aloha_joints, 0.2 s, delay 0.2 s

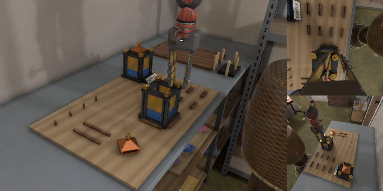R joints -28 4 40 110 0 26 102, 402 197 158, 0 -1 -100, -96 -28 0, 33. Torso joints 321. Camera -21 871 546, 56 -66 -50, -74 -67 5
[-0.488, 0.062, 0.695, 1.928, -0.006, 0.458, 1.782, 0.25, 0.321]

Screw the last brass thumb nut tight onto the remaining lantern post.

[-0.486, 0.061, 0.695, 1.930, 0.000, 0.454, 0.922, 0.25, 0.321]
